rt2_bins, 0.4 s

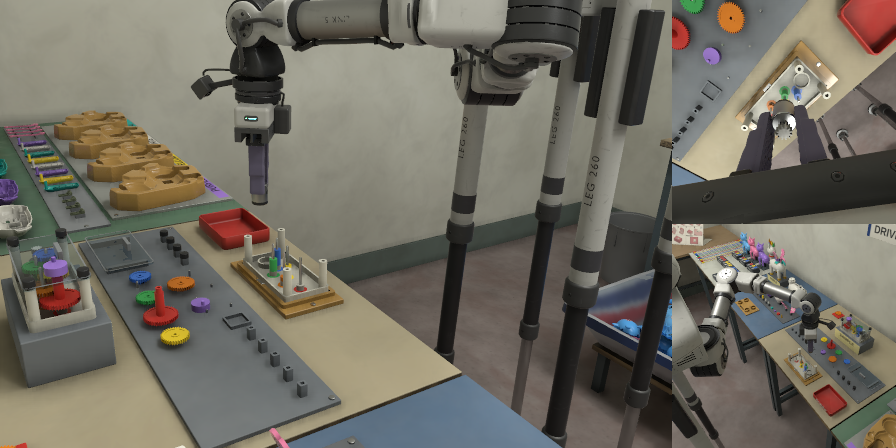R 650 -30 153, 1 1 -100, -57 -82 -1, 22. Base. Camera 1036 792 457, -50 -78 -38, -85 53 3

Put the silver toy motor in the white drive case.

0 116 117 76 128 128 128 255 128 128 128
